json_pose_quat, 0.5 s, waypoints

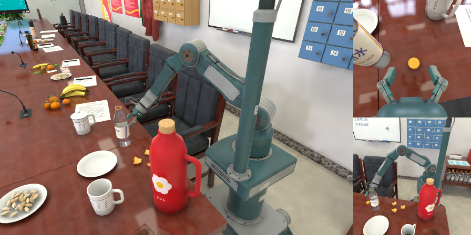R 546 381 58, 11 75 -65, 99 -14 0, 66. Base. Camera -476 666 694, 74 -43 -51, -51 -86 -2
{"arm": {"position": [0.546, 0.381, 0.058], "rotation": [0.274, -0.686, -0.594, -0.319], "gripper": 0.066}, "base": [0.000, 0.000, 0.000]}

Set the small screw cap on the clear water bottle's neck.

{"arm": {"position": [0.551, 0.404, 0.016], "rotation": [0.273, -0.686, -0.593, -0.321], "gripper": 0.053}}
